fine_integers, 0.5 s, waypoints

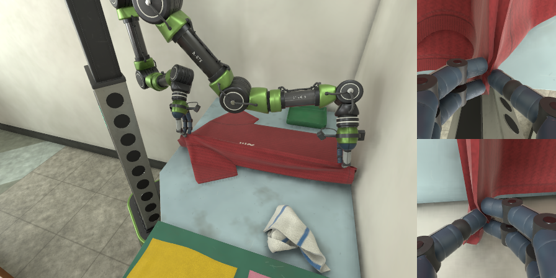R 484 -695 108, 17 -10 -98, 73 68 6, 0, tips 0 -8 144, 12 4 144, -12 3 147. L 105 -227 107, 4 -10 -99, -76 -65 4, 0, tips 0 10 145, 12 -7 146, -12 -7 146. Base. Camera -177 -997 676, 36 71 -60, 87 -49 -6
48358,-69490,10764,11799,26960,-369,0,0,-843,14399,1151,359,14440,-1152,280,14687,10485,-22707,10748,27867,-12706,1232,11,0,983,14499,1152,-730,14611,-1152,-746,14619,0,0,0

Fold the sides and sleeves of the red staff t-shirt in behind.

48534,-69393,11020,11798,26998,-369,0,0,2249,12330,1152,-1769,13197,-1151,-2555,12935,10650,-22601,10994,27906,-12739,1131,77,0,-2257,12341,1151,1880,13153,-1152,1822,13169,0,-14,3
